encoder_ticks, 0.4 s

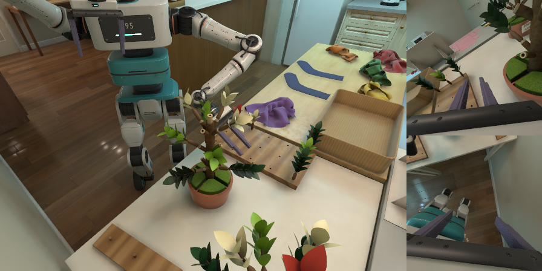R joints 129 20 -88 106 -45 104 -112, 285 -75 429, -9 -17 -98, 36 -92 12, 128. L joints 70 55 -106 111 8 -90 96, 537 404 129, 66 58 -48, 47 -81 -34, 32. Torso joints 374. Base. Camera 1103 203 694, -76 7 -65, 11 99 -2
3518,2278,1046,3249,1532,3233,768,128,2846,2674,842,3312,2135,1023,3139,32,374,0,0,2048

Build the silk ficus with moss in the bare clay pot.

3519,2278,1046,3248,1533,3234,768,128,2821,2811,859,3217,2164,1246,3228,32,373,0,0,2048
